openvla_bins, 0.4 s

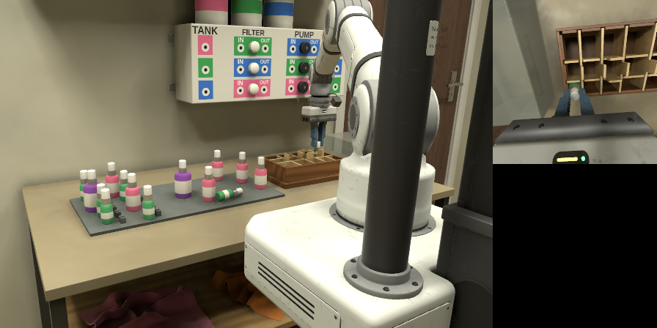R 236 -70 1371, -1 97 25, -86 12 -49, 17. Base. Camera 382, 2 -96 -26

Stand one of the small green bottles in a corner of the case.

128 130 129 128 128 128 73 128 128 128
